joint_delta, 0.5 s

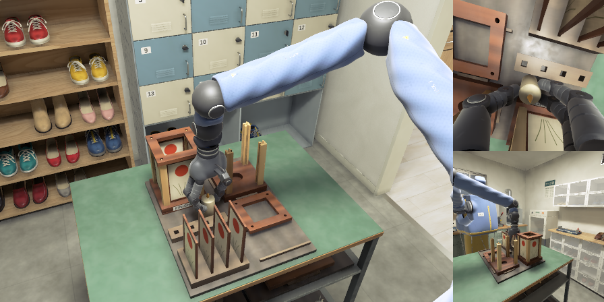R joints 113 23 -118 103 -67 16 78, 763 -60 74, 0 0 -100, 0 100 0, 31, tips 0 -27 176, 15 27 178, -15 26 178. Torso joints 643. Base. Camera 67 369 880, 65 -46 -61, -56 -83 2

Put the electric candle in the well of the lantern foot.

R516501500503497514502485t500512496i500490497m500491498 B500500500
